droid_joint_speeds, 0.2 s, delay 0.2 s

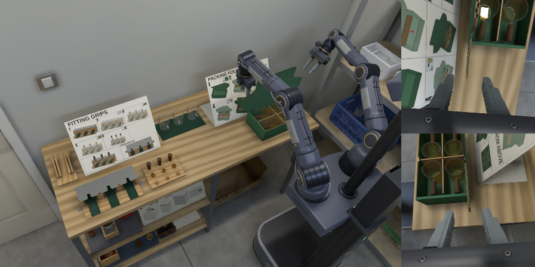R joints 11 56 -8 30 21 98 -103, 639 -271 1114, 0 57 -82, 100 0 0, 40. L joints -17 54 -29 40 12 89 -91, 638 169 1126, 0 -14 -99, -100 0 0, 40. Torso joints 589. Base. Camera -352 1044 2323, 54 -34 -77, -48 -88 5

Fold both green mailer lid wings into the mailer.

[-0.06, -0.04, 0.00, 0.33, -0.01, -0.28, -0.02, 0.64, -0.06, 0.07, -0.18, 0.20, 0.16, -0.22, -0.08, 0.63, -0.001, 0.000, 0.000, 0.00]
